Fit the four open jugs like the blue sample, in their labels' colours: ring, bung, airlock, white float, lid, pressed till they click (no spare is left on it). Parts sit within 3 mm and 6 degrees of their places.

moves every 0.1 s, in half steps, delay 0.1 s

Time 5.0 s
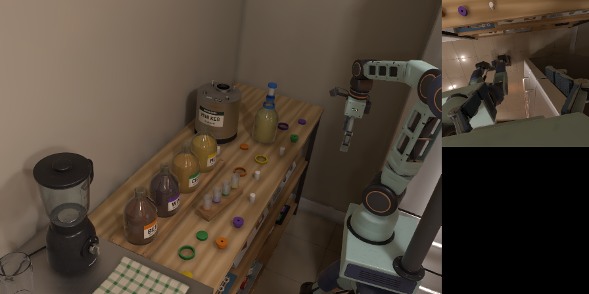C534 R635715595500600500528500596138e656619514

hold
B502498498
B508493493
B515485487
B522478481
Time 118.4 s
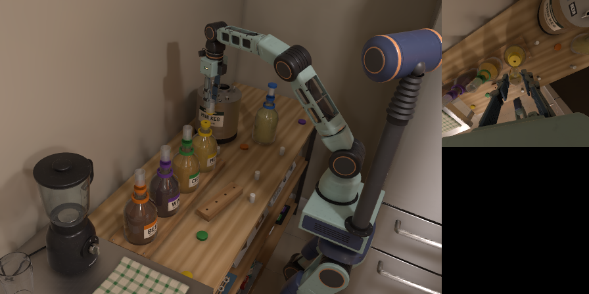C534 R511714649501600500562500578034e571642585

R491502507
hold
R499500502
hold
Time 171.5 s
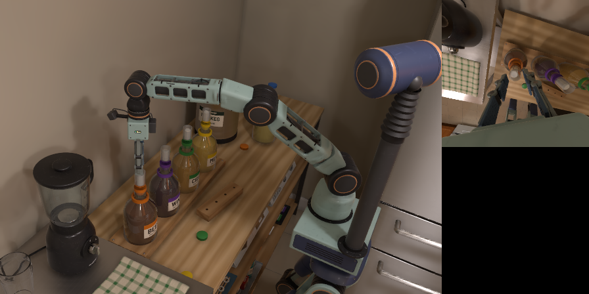C534 R457720543500600500491500600041e544653532

R498500527
R497502517
R498504508
R501508503
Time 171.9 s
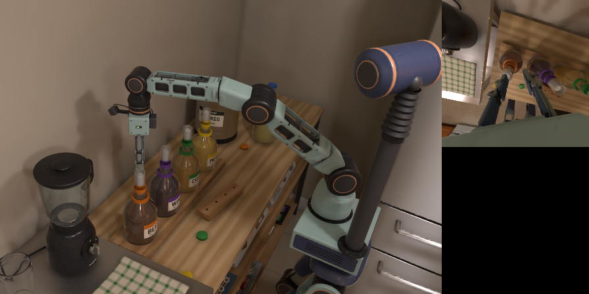C534 R457719548500600500491500600041e544654534

R502510501
R500512500
R498512499
R499512497
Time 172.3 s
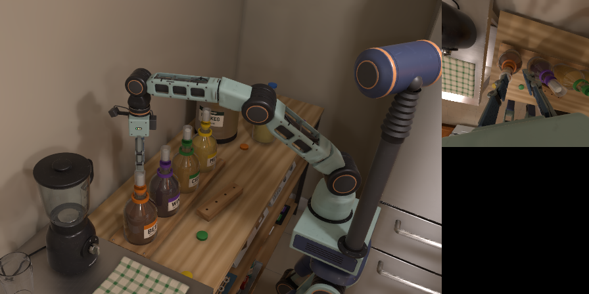C534 R457721549500600500491500600041e544653534

R502512497
R501512498
R498510499
R500504500
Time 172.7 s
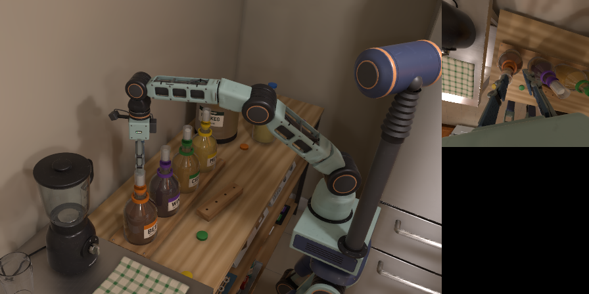C534 R457724548500600500491500600041e544653534

R500504500500502500500
R502504501500510500500
R504504500500520500500
R506504501501528498500
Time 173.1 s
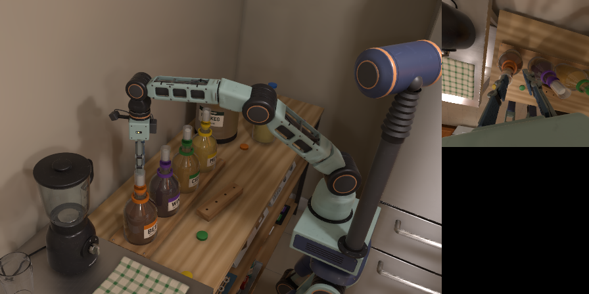C534 R457724548500600500494500600041e544653534

R506504501501534498500
R507504500501538498500
R509504501502538501500
R509504501502538501500
